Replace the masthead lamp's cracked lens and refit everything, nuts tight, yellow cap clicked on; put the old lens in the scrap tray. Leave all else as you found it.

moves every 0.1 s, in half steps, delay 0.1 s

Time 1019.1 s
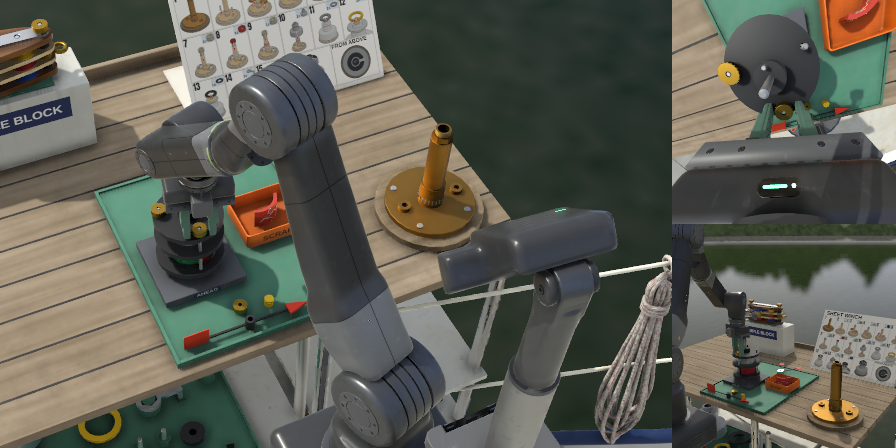C549 R474857548500600500589500546031e507731493

R501498498500380500500
R503500499500380500500
R503500499500378500500
R501498498500378500500
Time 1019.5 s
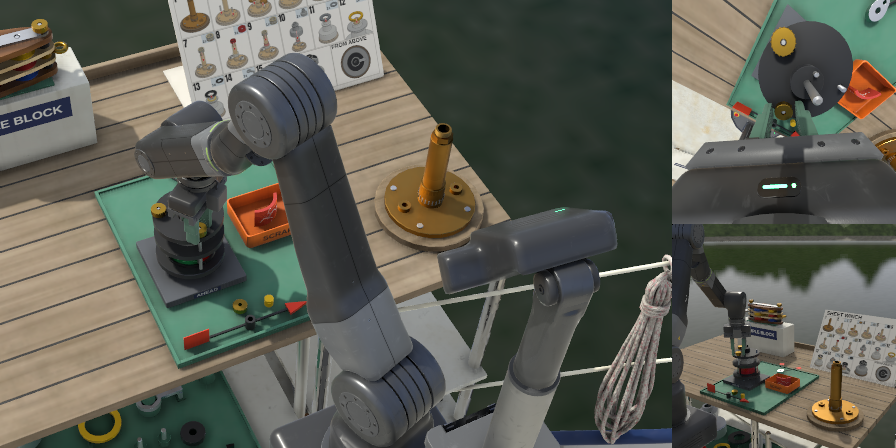C549 R474857548500600500520500598031e507731493

R501498498502378501500
R501498498502378501500
R502498497500380500500
R501498498501380498500
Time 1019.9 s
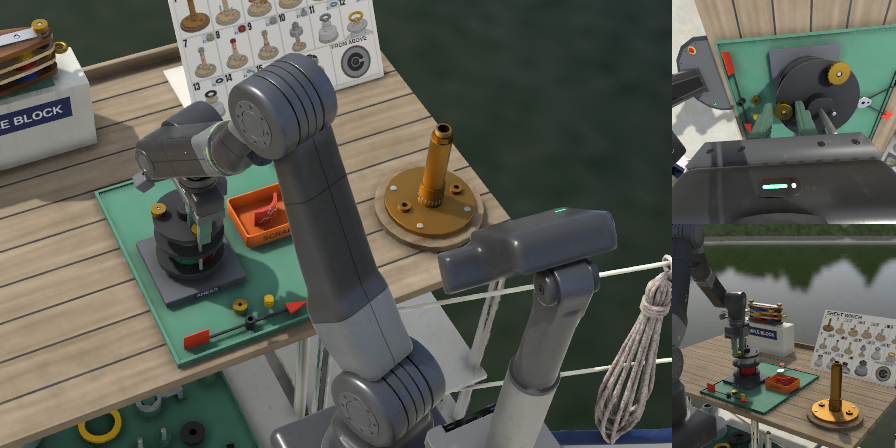C549 R474857548500600500436500577031e507731493

R503498499502378501500
R503498499500378500500
R503498499500380500500
R501500498500380500500
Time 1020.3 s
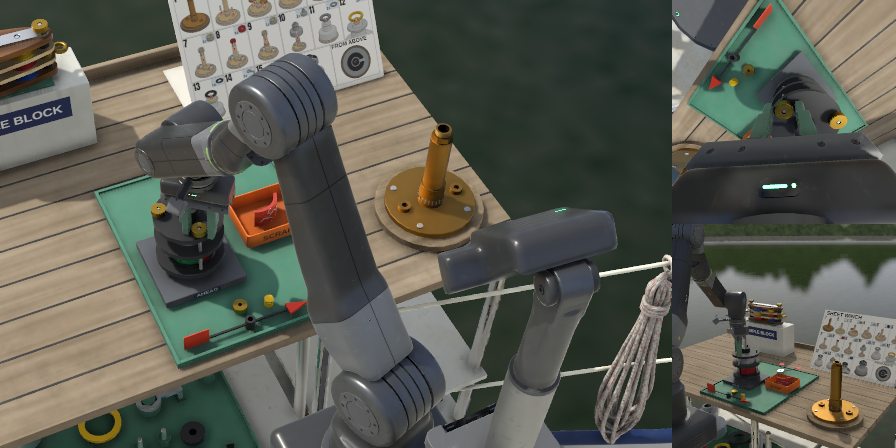C549 R474857548500600500400500498031e507731493

R501500498502386501469
R501498498502428501500
R502498497500474500500
R502498497500496500500
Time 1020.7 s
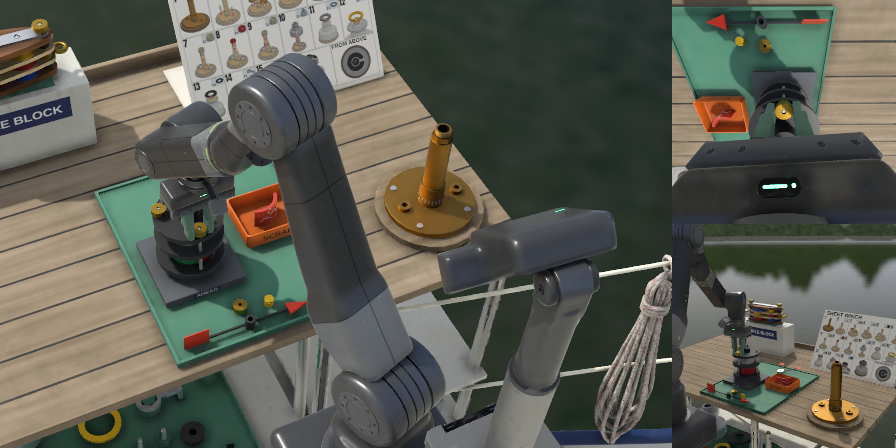C549 R474857548500600500416500446023e507731493

R502498497500508500500
R502498497500550500500
R502498497500596500500
R502498497500618500500
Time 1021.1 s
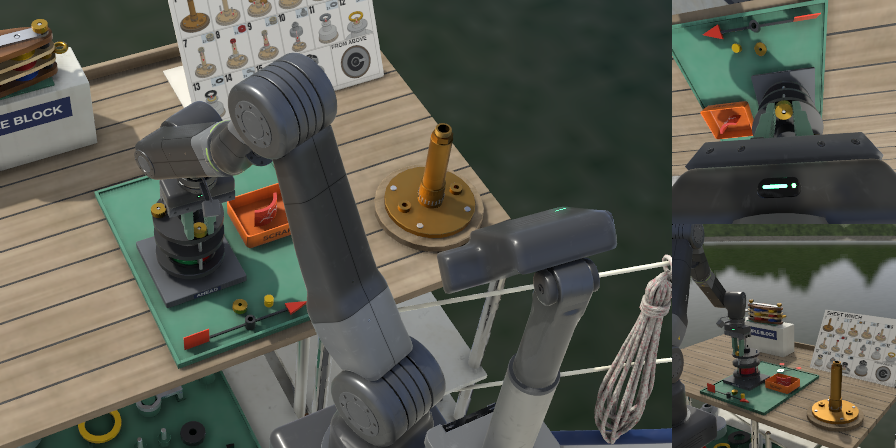C549 R474857548500600500401500489023e507731493

R502498497500622500500
R501498498499622502500
R501498498499624502500
R501498498499624502500
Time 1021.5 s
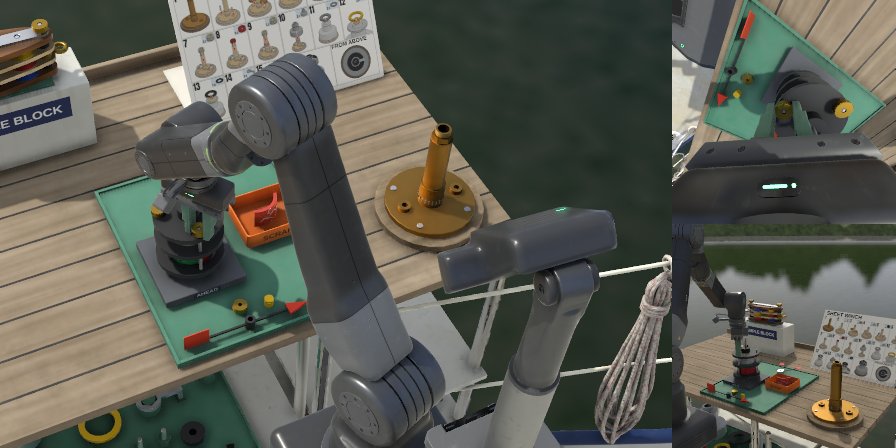C549 R474857548500600500430500572023e507731493

R499498497499622502500
R499498497499622502500
R499498497499620502500
R500498500499620502500
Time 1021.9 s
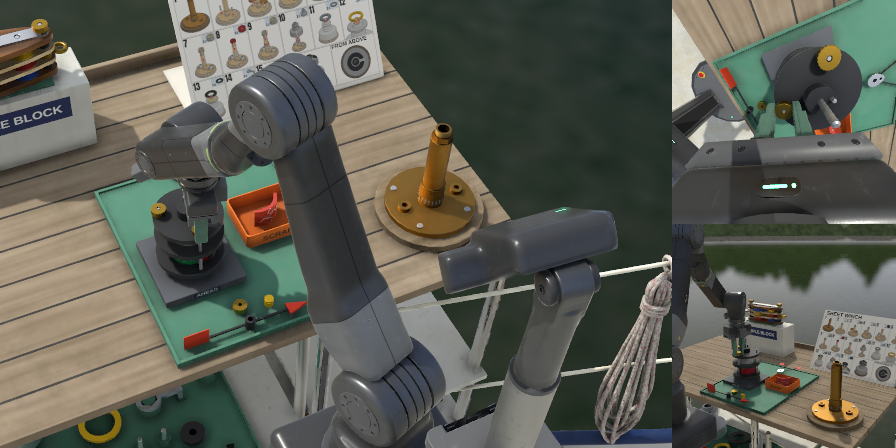C549 R474857548500600500512500599023e507731493

R500498500499622502500
R500498500499622502500
R500498500499622502500
R500498500499622502500
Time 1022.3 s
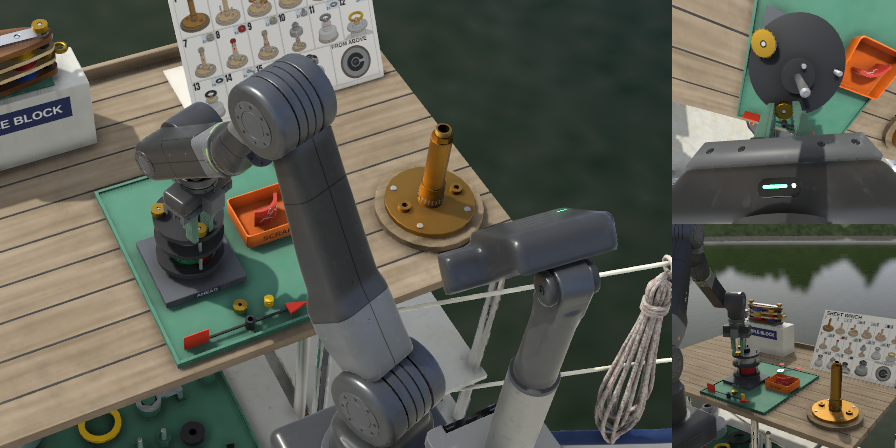C549 R474857548500600500585500552023e507731493

R500498500499622502500
R500498500499622502500
R502498501500620500500
R502498501502620501500
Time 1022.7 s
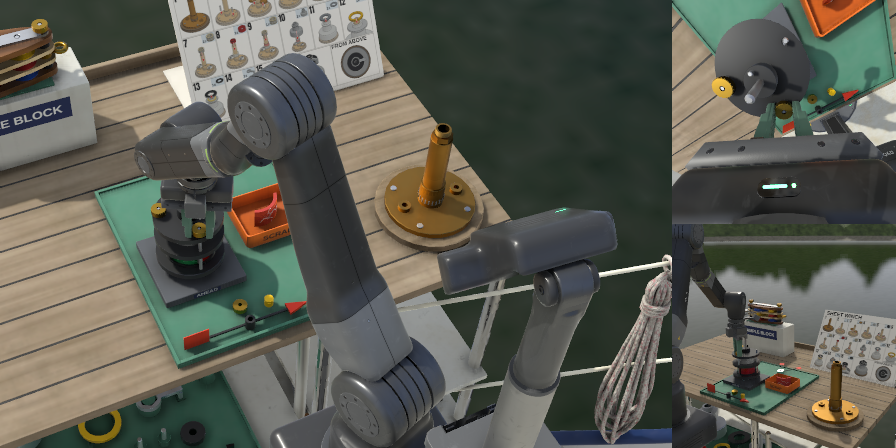C549 R474857548500600500594500466023e507731493

R502498501502622501500
R502498501500622500500
R502498501500622500500
R503498499502622501500
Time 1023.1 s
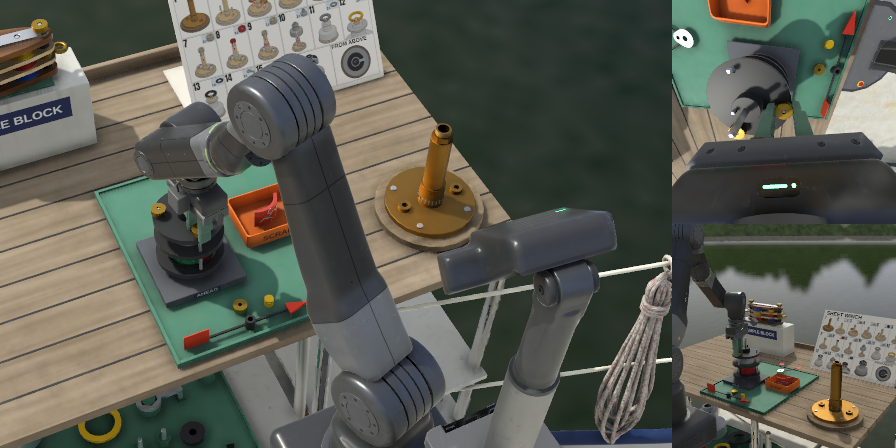C549 R474857548500600500542500409023e507731493

R503498499500622500500
R503498499500622500500
R503498499500612500500
R503498499500572500500
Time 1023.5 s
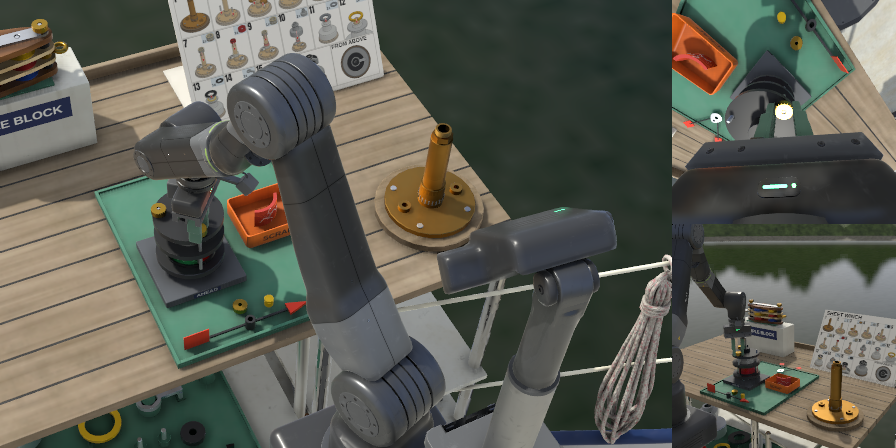C549 R474857548500600500451500413023e507731493

hold
hold
hold
R504498498500500500510
R504498498500500500508
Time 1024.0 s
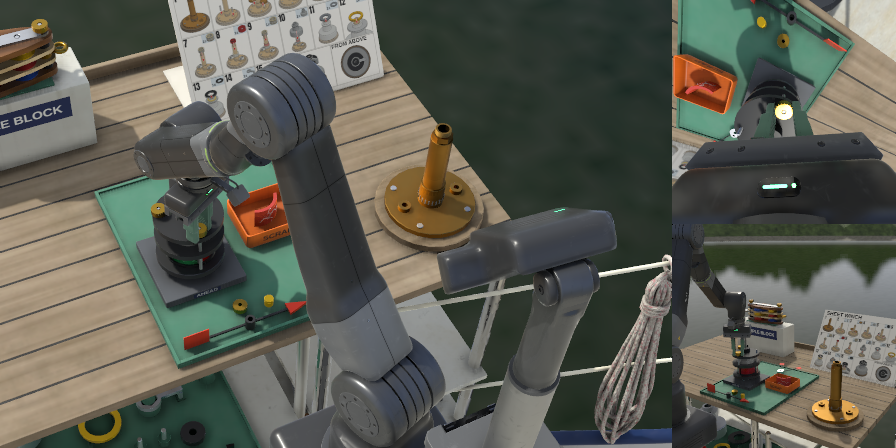C549 R474857548500600500447500415025e507731493

hold
hold
R501498498502474501500
R501498498502426501500
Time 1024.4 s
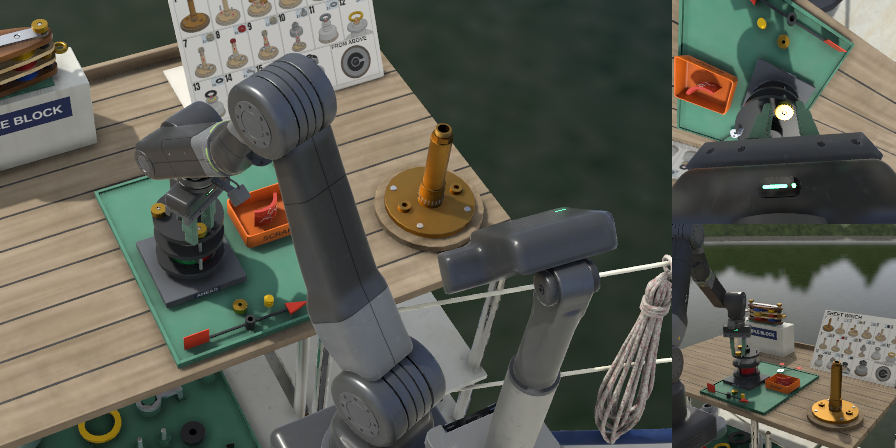C549 R474857548500600500460500408031e507731493

R501498498500392500500
R501500498500382500500
R501500498500380500500
R503498499500380500500
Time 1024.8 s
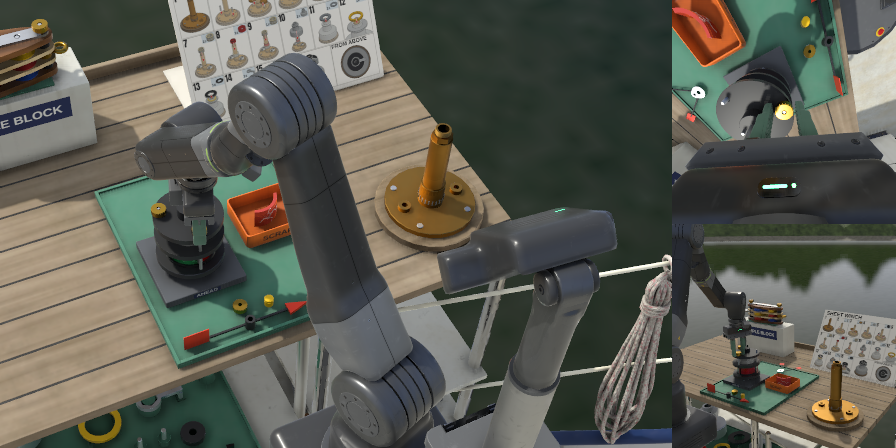C549 R474857548500600500534500406031e507731493

R503498499500380500500
R501498498500380500500
R501498498500406500469
R501498498500454500500
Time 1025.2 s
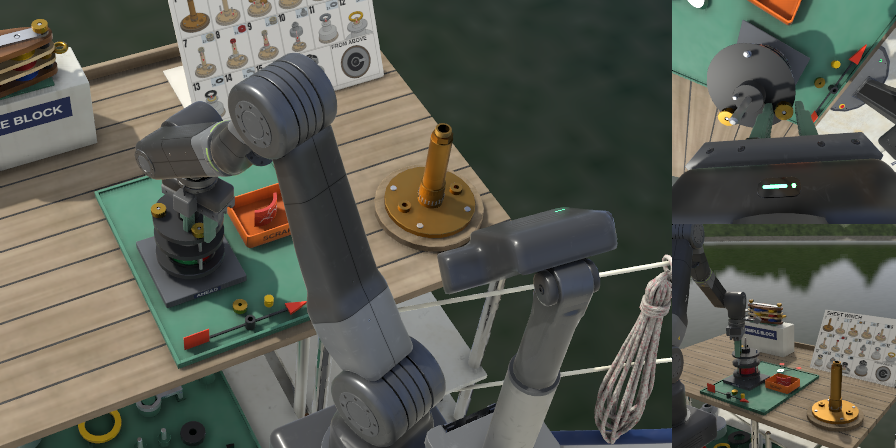C549 R474857548500600500593500464031e507731493

R501500498500488500500
hold
hold
hold
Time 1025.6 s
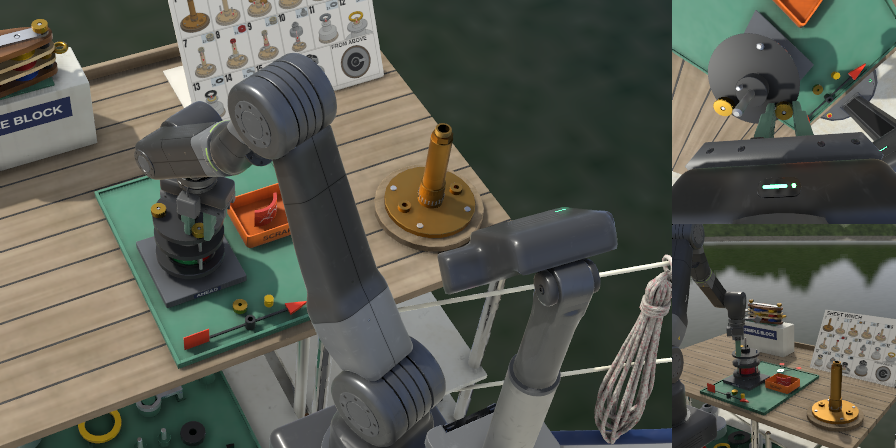C549 R474857548500600500594500466023e507731493

R501498498502526501500
R501498498502574501500
R501498498500608500500
R501498498500618500500
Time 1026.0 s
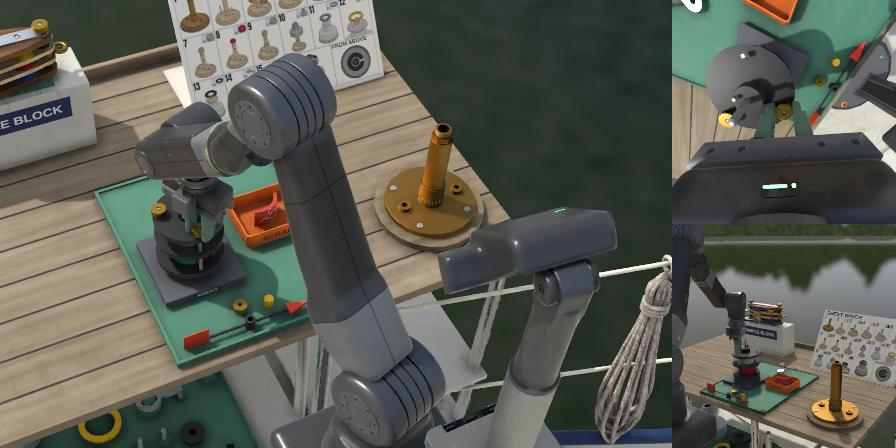C549 R474857548500600500569500427023e507731493

R501498498500620500500
R501498498500620500500
R501498498500620500500
R501498498500622500500
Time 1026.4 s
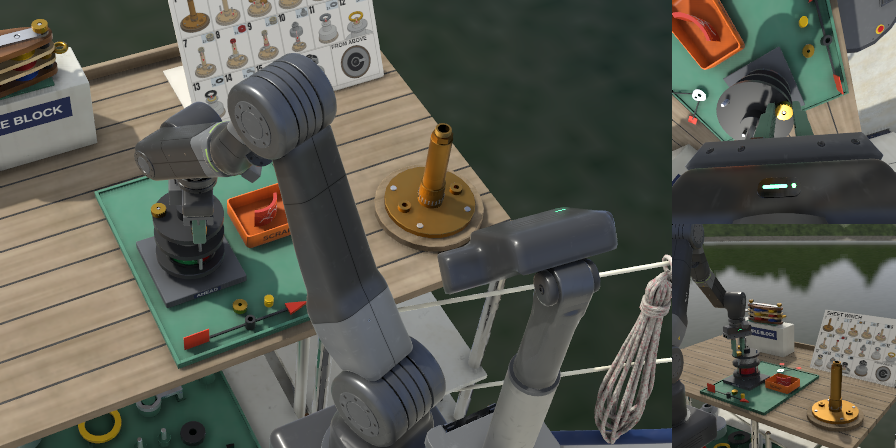C549 R474857548500600500488500401023e507731493

R501498498499596502500
R501498498499548502500
hold
hold
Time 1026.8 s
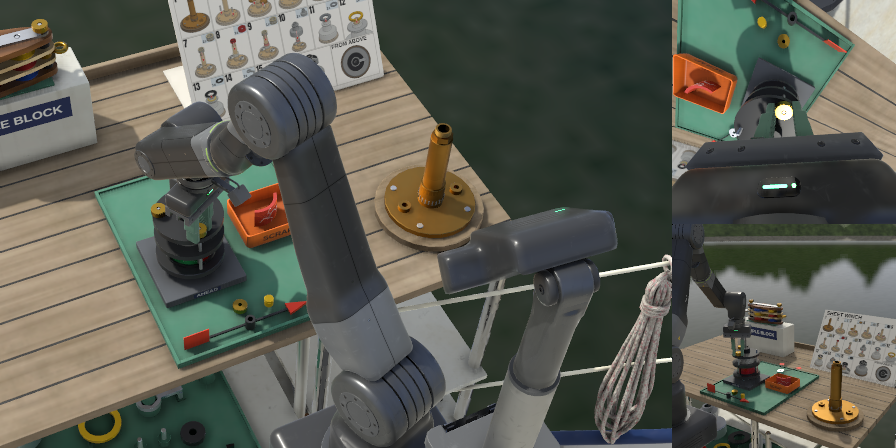C549 R474857548500600500447500415023e507731493

R501498498500502500510
hold
hold
hold
hold
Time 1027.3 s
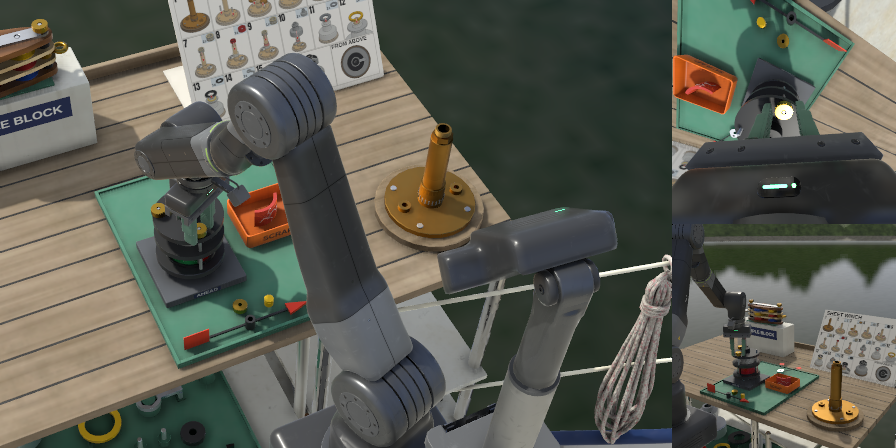C549 R474857548500600500447500415033e507731493

hold
R503494499
R503476499
R505456496500494500500
R521456483502464501500
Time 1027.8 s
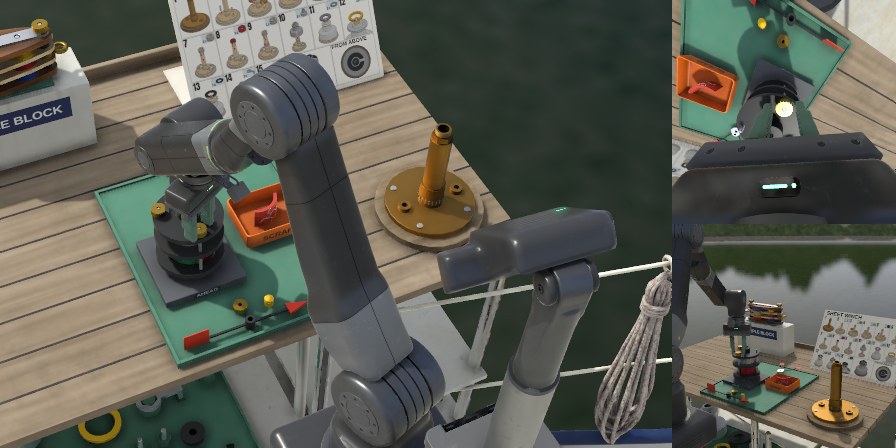C549 R474852548500600500448500415033e509729491

R537468472502432501500
R550496463500406500500
R550520463500392500500
R544538469501386498500
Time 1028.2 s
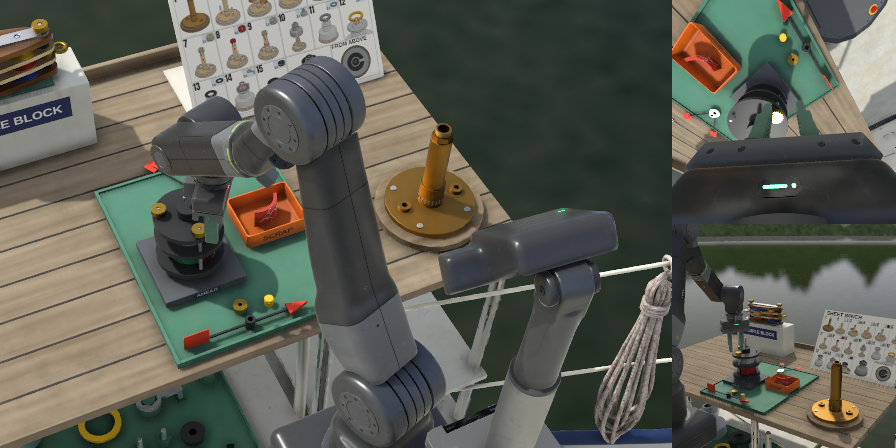C549 R484851541499600500509500400033e516725486

R535546475501384498500
R528554480500382500500
R521556483500384500500
R516558487501384498500
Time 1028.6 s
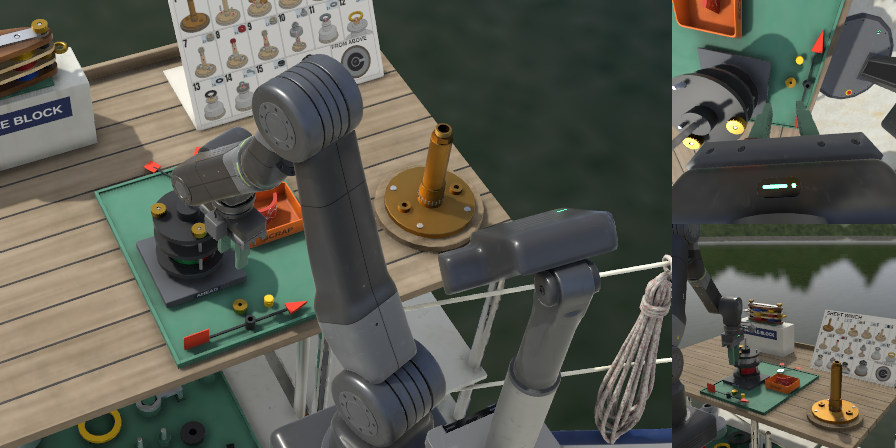C549 R490864536500600500587500451033e513727489

R514562490501384498500
R509568494500386500500
R508568495500394500500
R505558496500418500500
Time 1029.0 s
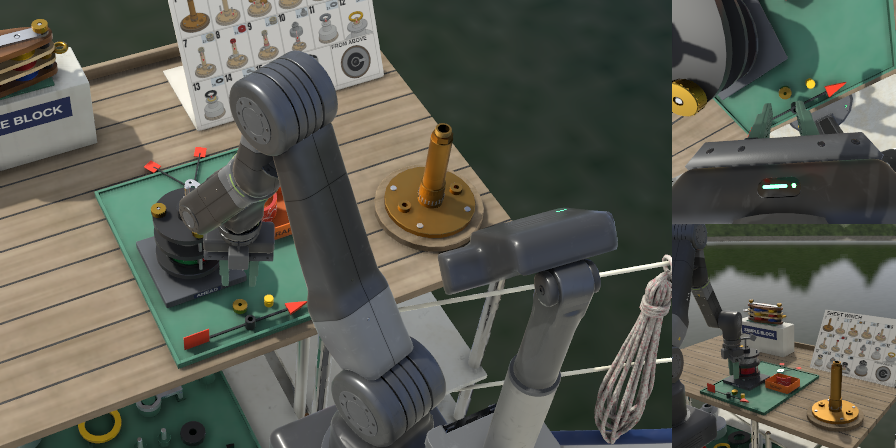C549 R492878535500600500596500529033e505734498

R502542497500446500500
R501520498500474500500
hold
hold
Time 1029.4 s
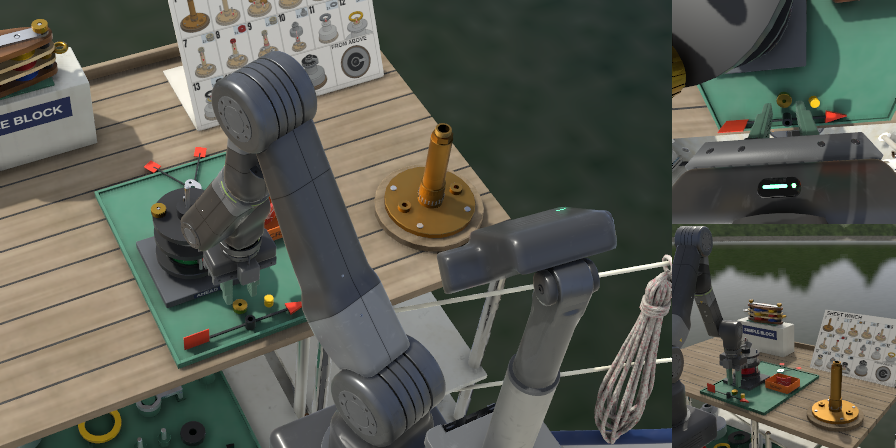C549 R492882535500600500589500545033e501738502

R503510499
R501524498
R500534500
R500536500
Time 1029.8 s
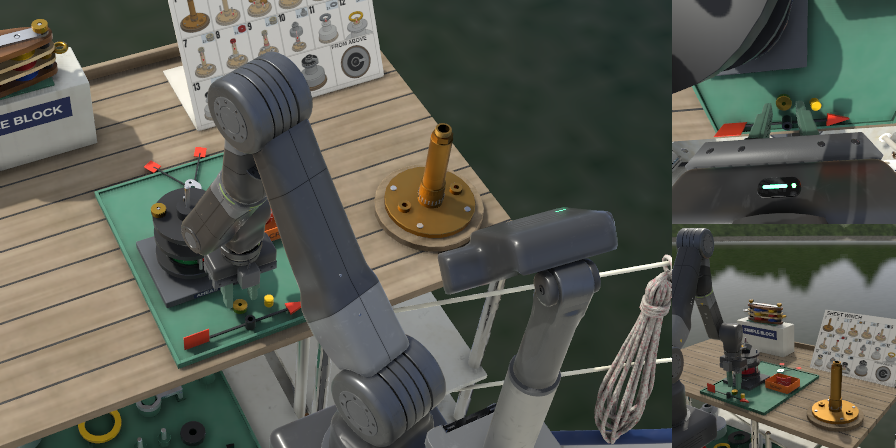C549 R492887535500600500590500545033e498741505

R503528499
R501518498
hold
hold
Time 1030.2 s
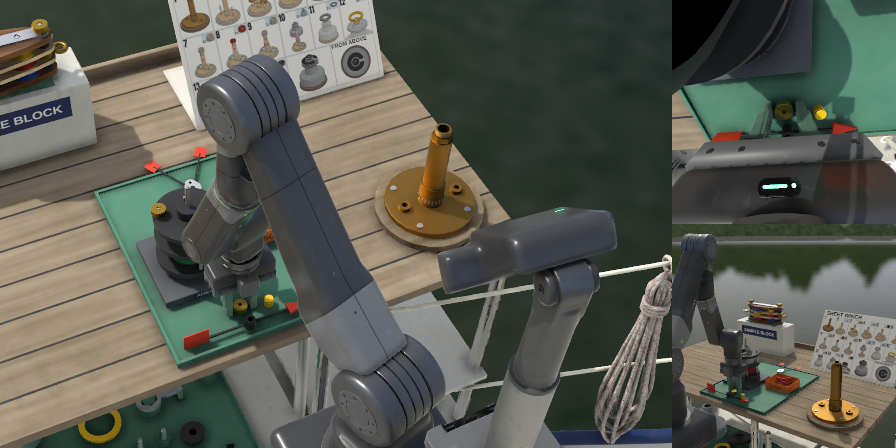C549 R492891535500600500590500544033e496744507

hold
R503498499500498500467
hold
hold
R501500498
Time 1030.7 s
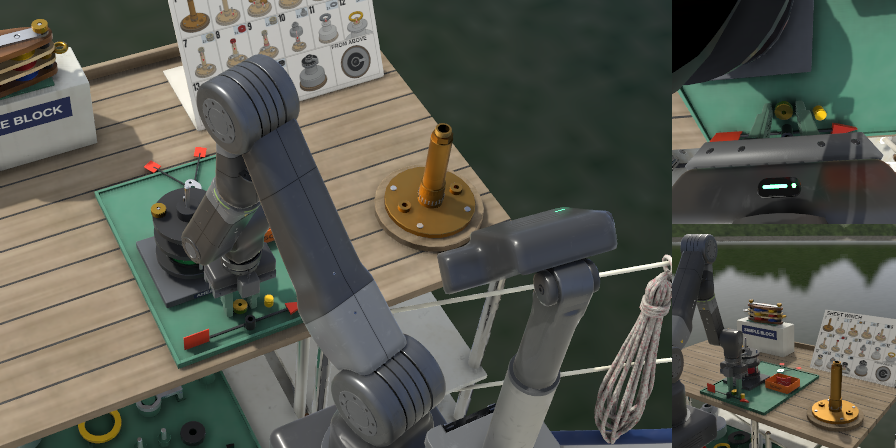C549 R492891535500600500589500545033e496744507

hold
hold
hold
hold
R501488498
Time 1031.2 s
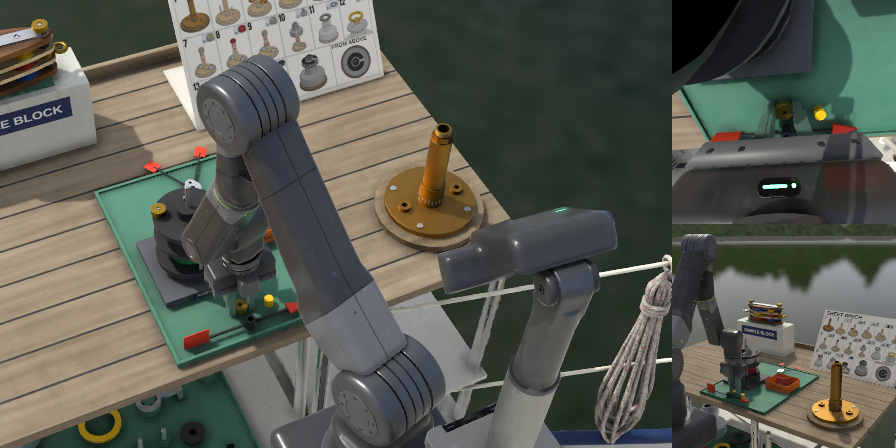C549 R492891535500600500589500545024e496744507

R501472498502496501500
R500442500502470501500
R501414503500438500500
R497402508500414500500
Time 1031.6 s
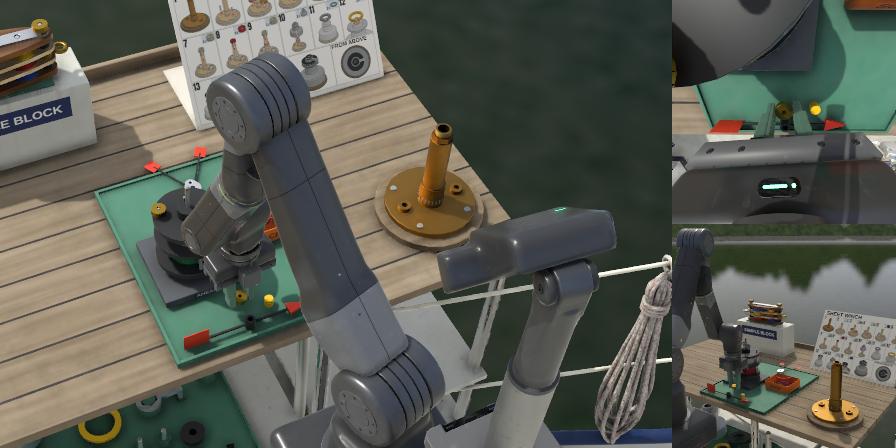C549 R491880536500600500577500564024e503736500

R496402514500402500500
R492408519501398498500
R489416524501396498500
R485424533500396500500
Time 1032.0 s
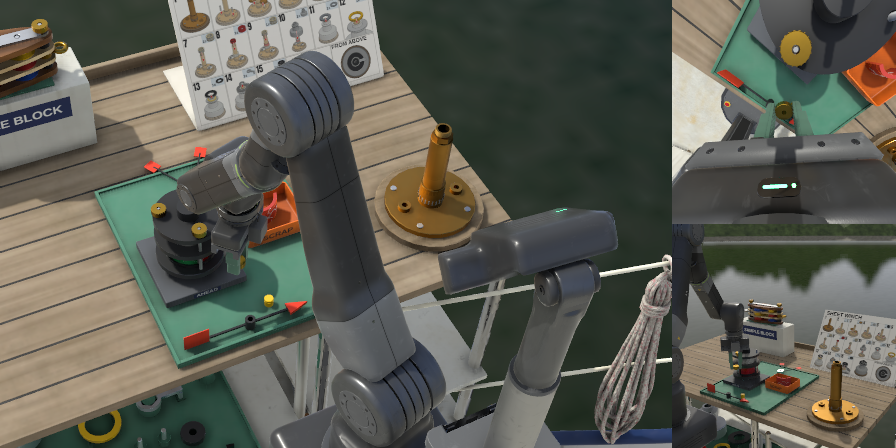C549 R489858541500600500503500600024e514727490

R482432543500396500500
R477442554500396500500
R472454565501396498500
R466472578503396499500
